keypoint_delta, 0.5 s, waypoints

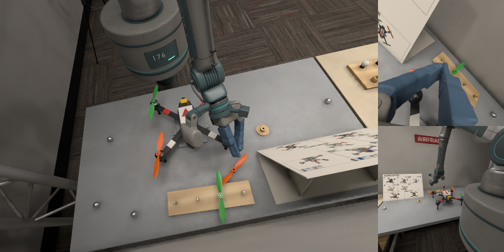R 81 535 173, 32 70 -64, -77 -21 -61, 0. Base. Camera 684, -11 89 45, 99 12 0

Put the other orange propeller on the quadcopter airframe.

R492496514509501509511501507 B500500500
